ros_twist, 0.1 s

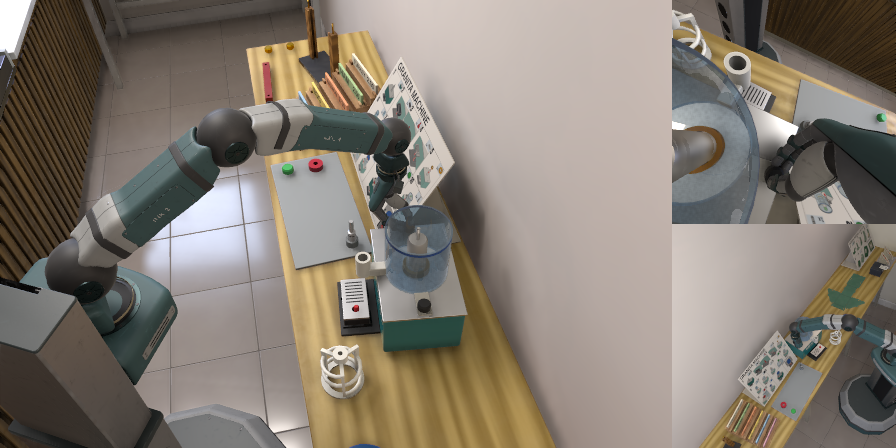R 505 -465 959, 3 -60 -80, -3 80 -60, 12, tips 15 32 125, 24 58 125, 6 60 126. Base. Camera -386 -654 1954, 63 25 -74, 31 -95 -6

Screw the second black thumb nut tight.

twist: {linear: {x: 0.020, y: -0.006, z: 0.001}, angular: {x: 0.01, y: 0.00, z: -2.13}}
gripper: {position: 0.000}
thumb: {thumb_x: 0.000, thumb_y: 0.000, thumb_z: 0.000}
index: {index_x: -0.005, index_y: -0.014, index_z: -0.002}
middle: {middle_x: 0.000, middle_y: 0.000, middle_z: 0.000}
cmd_vel: {linear: {x: 0.000, y: 0.000}, angular: {z: 0.00}}
